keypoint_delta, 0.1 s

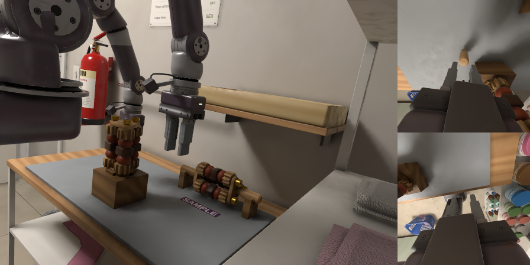R -28 153 587, 0 100 1, 78 0 -63, 31. L -219 264 937, 0 100 0, 66 0 -75, 31. Base. Camera 405, 3 19 98, 99 -14 0

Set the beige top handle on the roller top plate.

R500500500 L500509499502500503498500500 B500500500
